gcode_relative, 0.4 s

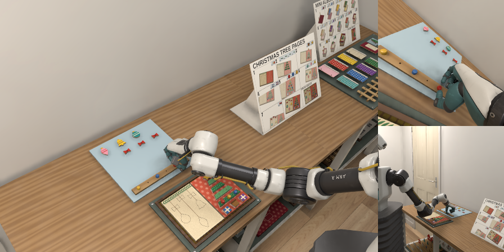R 517 -480 18, 0 0 -100, 72 -69 0, 11, tips 17 28 106, 18 65 108, 7 43 74, -10 40 66, -21 39 60. Base. Camera 502 309 1008, -1 -71 -71, -99 -7 9

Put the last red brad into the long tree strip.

G91 G1 X-0.7 Y0.3 Z-3.8 A0.0 B0.0 C0.0 S11.3
